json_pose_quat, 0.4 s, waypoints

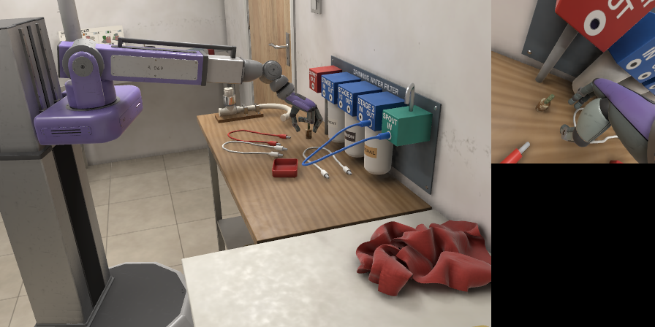R 707 173 859, 3 -3 -100, 98 -17 3, 42, tips 15 19 122, 24 76 123, 6 76 123, -9 31 79, -18 32 71. Base. Camera 637 -1328 1415, -9 91 -41, 100 7 -6
{"arm": {"position": [0.707, 0.173, 0.859], "rotation": [0.020, 0.765, 0.644, 0.002], "gripper": 0.042, "thumb": [0.015, 0.019, 0.122], "index": [0.024, 0.076, 0.123], "middle": [0.006, 0.076, 0.123], "ring": [-0.009, 0.031, 0.079], "little": [-0.018, 0.032, 0.071]}, "base": [0.000, 0.000, 0.000]}

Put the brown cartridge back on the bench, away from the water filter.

{"arm": {"position": [0.711, 0.187, 0.847], "rotation": [0.010, 0.752, 0.659, -0.012], "thumb": [0.015, 0.020, 0.122], "middle": [0.006, 0.075, 0.123], "ring": [-0.009, 0.031, 0.078]}}
